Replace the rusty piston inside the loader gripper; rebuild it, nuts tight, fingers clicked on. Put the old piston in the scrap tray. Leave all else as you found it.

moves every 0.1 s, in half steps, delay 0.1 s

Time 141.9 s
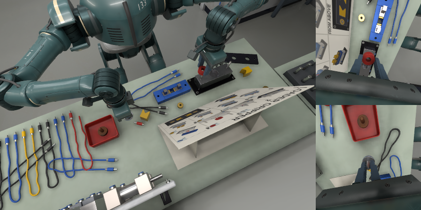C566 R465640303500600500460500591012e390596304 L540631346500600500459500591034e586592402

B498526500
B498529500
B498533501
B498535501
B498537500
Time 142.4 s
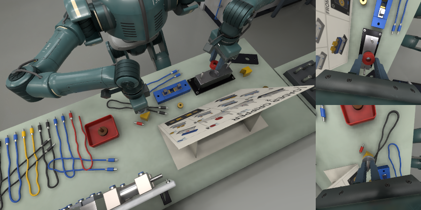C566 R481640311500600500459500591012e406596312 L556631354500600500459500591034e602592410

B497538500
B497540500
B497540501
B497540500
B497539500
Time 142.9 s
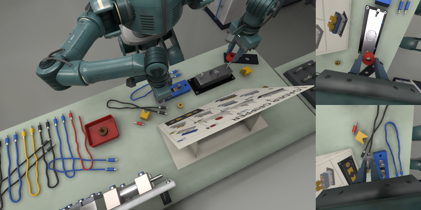C566 R497640319500600500459500591012e421596319 L572631363500600500459500591034e616592418

B497538500
B497537501
B498535501
B498532500
B498529500
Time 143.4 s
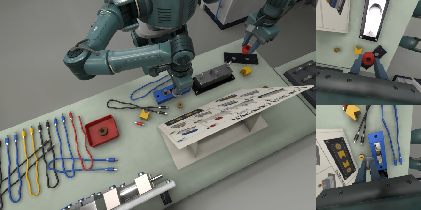C566 R514640328500600500459500591012e438596328 L589631372500600500459500591034e634592428

B498526500
B498523500
B499519500
B499514500
B499510500
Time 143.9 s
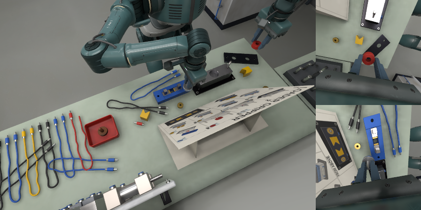C566 R525640334500600500459500591012e450596334 L600631377500600500459500591034e645592434

B499505500
hold
hold
R512486510 L498500498
R529472520 L495500497
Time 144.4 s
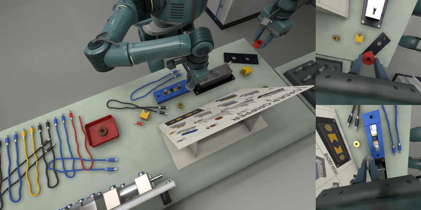C566 R526640335500600500459500591012e452596336 L601631378500600500459500591034e647592435

R548460533
R562458542
R574468552
R577488555
R574514552
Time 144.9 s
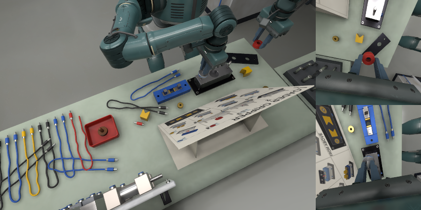C566 R541631345499600500459500591012e466590335 L601631378500600500459500591034e647592434

R570532549
R555538537
R538534525
R519520512
hold
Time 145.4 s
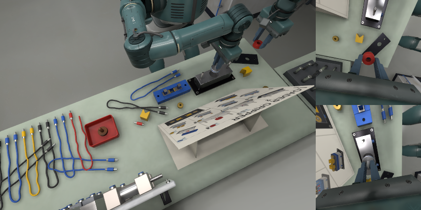C566 R556639355499600500459500591012e483592336 L601631378500600500459500591034e647592434

hold
hold
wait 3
R499518496
R501536494
R501540496
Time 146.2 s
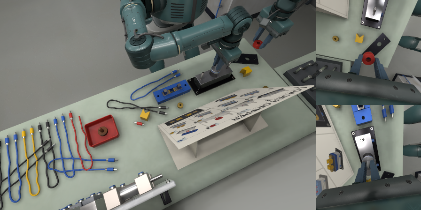C566 R556641355500600500459500591012e483593336 L601631378500600500459500591034e647592434

R500530498
R500516500
hold
hold
R500512500
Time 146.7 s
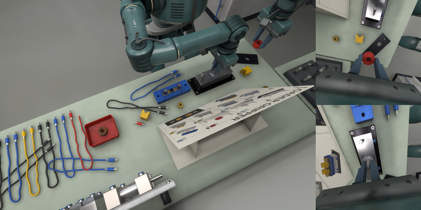C566 R556647354500600500459500591012e483596335 L601631378500600500459500591034e647592434

R500522500
R500522498
R500516498
hold
hold
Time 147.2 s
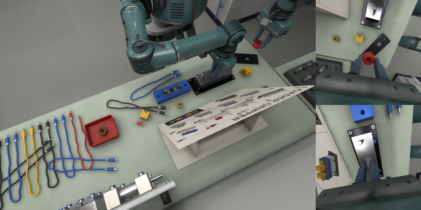C566 R556651354500600500459500591012e483598335 L601631378500600500459500591034e647592434

hold
R500500498500500500518
hold
hold
hold
R500496502
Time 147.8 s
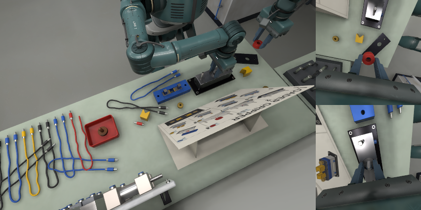C566 R556651354500600500459500591030e483599335 L601631378500600500459500591034e647592434

R500476502
R496454499500500500538
R471450490
R441462480e438478495 L495500497
R414486471e411490494 L475500487
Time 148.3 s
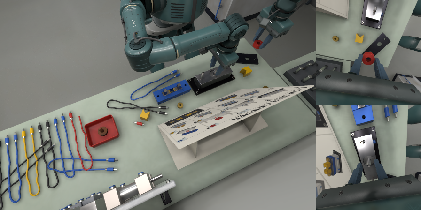C566 R554644354500600500459500591040e481595335 L601631378500600500459500591034e647592434

R401506466 L450502474
R396518463 L424504461
R396518461500500500500 L406506450
R396518463 L399508448
R398518464 L397510448e434482412
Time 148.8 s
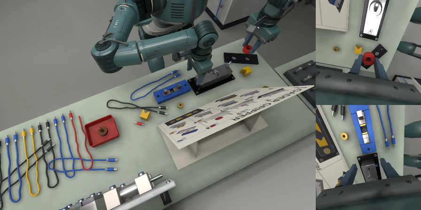C566 R529644345500600500459500591068e454597335 L586632370500600500459500591034e640590420

R412516470 L399514448
R431512476 L401516447
R462506485 L420520458
R487502495 L440520468
L470512484
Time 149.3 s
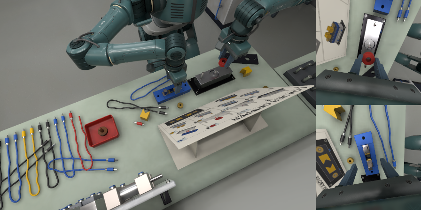C566 R509648338501600500459500591068e434600342 L561636357500600500459500591034e622588399

L489506494
hold
hold
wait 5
R500500502
hold
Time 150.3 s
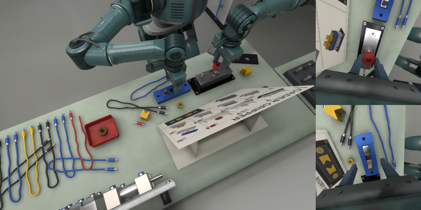C566 R509648338500600500459500591068e434600342 L557637355500600500459500591034e619589396

hold
hold
R500520500 L500512500
R500540500 L500524500
R500556500 L500530500
R500558500 L500526500
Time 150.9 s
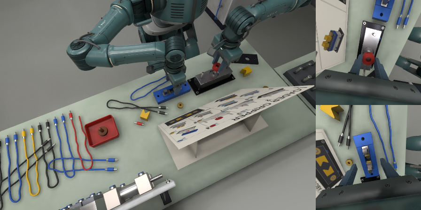C566 R509652338500600500459500591068e434602342 L557640355500600500459500591034e619590396

R500554500e498516500 L500518502
R500544500e500508500
R500526500e500504500
Re500502500
hold
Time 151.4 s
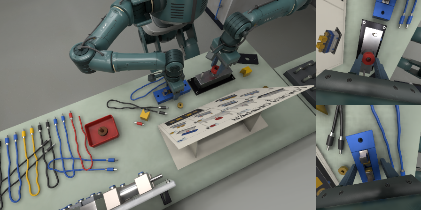C566 R509664338500600501459500591068e434606342 L557644355500600500459500591034e620592396

R500498500500500500460
R500500500500500500460
R500500500500500500460
R500500500500500500460
R500500500500500500490
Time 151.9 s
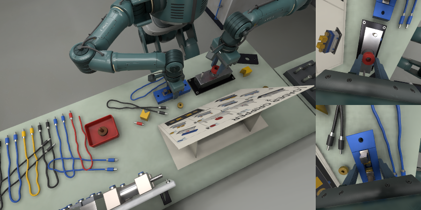C566 R509664338500600500459500591056e434606342 L557643355500600500459500591034e620592396

R500500500500500500490
R500500500500500500490
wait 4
L500512500
L500524500e502506500
L500530500e500506498
L502528500
L500524500
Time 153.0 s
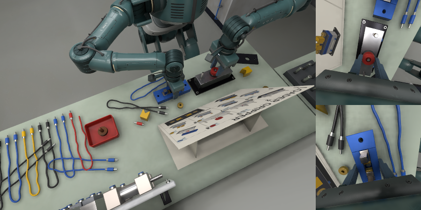C566 R509664338500600500459500591056e434606342 L557647355500600500459500591034e620593395

L500516500
L500508500
hold
hold
L500504500500500500514
L500504500500500500513
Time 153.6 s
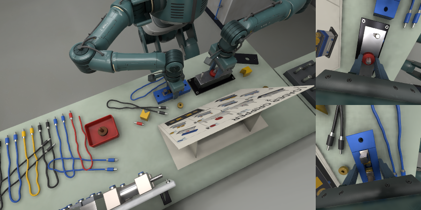C566 R509664338500600500459500591056e434606342 L557651355500600500459500591034e620595395

hold
hold
R500490500 L500486500
R500470500 L500462500
R500446500 L509440506500502500524
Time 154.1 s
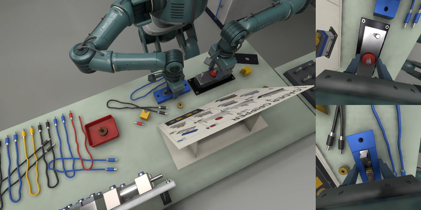C566 R509664338500600501459500591056e434606342 L557650355500600500459500591047e620595395

R500430502 L527434521500510500500
R502414502 L551446538500518500500
R509400502 L568466553500524500500
R529404510 L578484561500528500500e568500571
R556424521 L581500563502530500500e565506576
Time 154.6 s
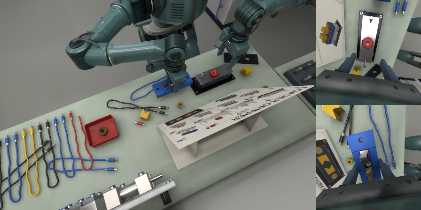C566 R510646338500600501459500591056e435599342 L566637362500600500469500595071e628590403

R580450528 L580514561502530500500
R593472534 L578528559500528500500
R600486536 L576534558500528500500
R602492536 L573538556500528500500
R602494536 L564536550500524498500
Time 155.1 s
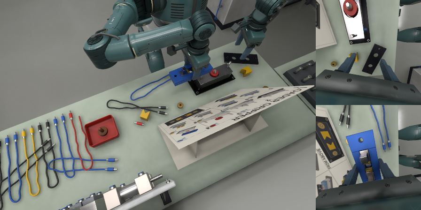C566 R530635345500600500459500591056e456592336 L587641378500600500495500600071e644595425

R602496536 L551530540502518498500
R591496532e594482509 L532518524502510500500
R575496525
R548494516
R522494508 L498500500
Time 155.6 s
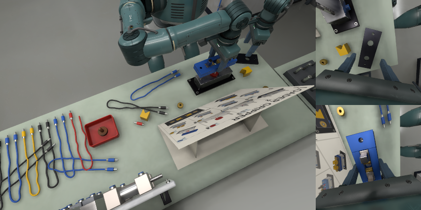C566 R554635354500600500459500591056e481588336 L598647386500600500509500600071e650600440

hold
hold
hold
hold
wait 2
R500500500 L500518500
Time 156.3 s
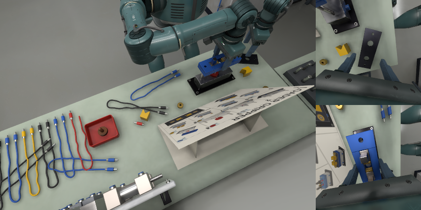C566 R557634355500600500459500591056e484588337 L598647386500600500509500600071e650600439

R500504500 L502540500
R500514500 L502560502500502500500e504518507
R500516502 L502568502
R500512502 L500560500
R500500500 L500546500
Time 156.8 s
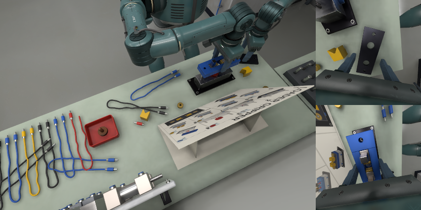C566 R557638355500600500459500591056e484590336 L598658386500600500510500600071e650604440

L500524500
hold
L500500500
L500500500500500500460
L500500500500500500460
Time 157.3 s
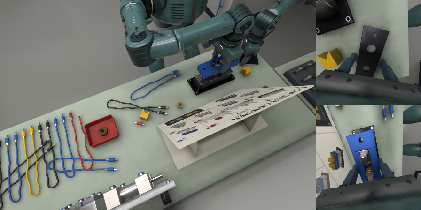C566 R557638355500600500459500591056e484591336 L598665386500600500510500600071e650606440

L500500500500500500460
L500500500498500500460
L500498500498500500490
L500500500500500500490
L500500500500500500490
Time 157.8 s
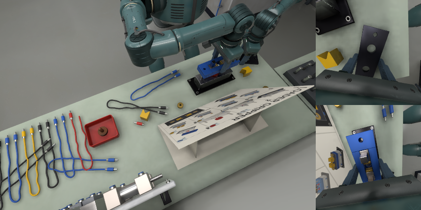C566 R557638355500600500459500591056e484590336 L598665386500600500510500600059e650607440

hold
hold
hold
hold
R500514500
R500534500
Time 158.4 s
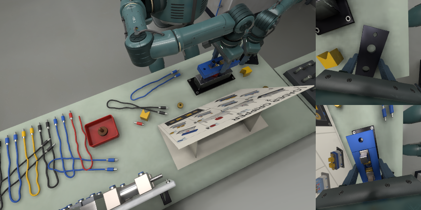C566 R557638355500600500459500591056e484590336 L598665386500600500510500600059e650607440

R500546500
R500542500
R500530500
R500514500
R500504500
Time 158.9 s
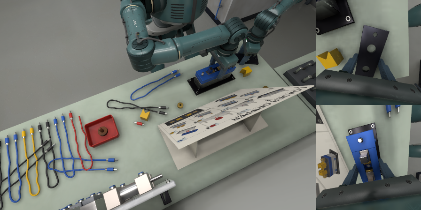C566 R557649355500600500459500591056e484596335 L598665386500600500510500600059e650607440

hold
hold
hold
R500498500500500500515
R500498500500500500512
hold
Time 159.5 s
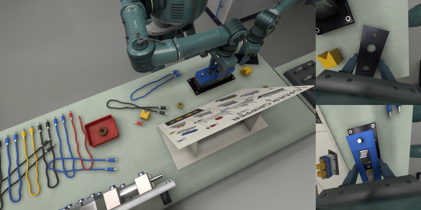C566 R557650355500600500459500591061e484597335 L598665386500600500510500600059e650607440

hold
R500492502
R500472502
R495450497500494500467
R485436489500486500500
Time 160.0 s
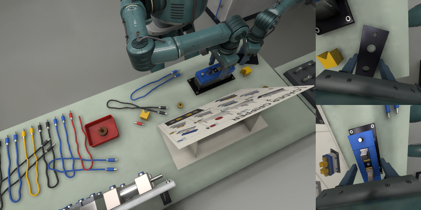C566 R557646355500600500459500591063e484595335 L598665386500600500510500600059e650607440

R478442482500476500500
R472462475500468500500
R469482472500464502500
R468494472500462500500
R468500472500462500500
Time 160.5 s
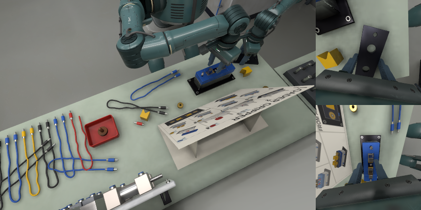C566 R550635349500600500437500578035e478591335 L598665386500600500510500600059e650607440

R468504472498462500500
R468508472498462500500 L500488500
R468510472500462500500 L500470500
R467512470500462500500e465506499 L500446500
R467512470498462500500 L500428500
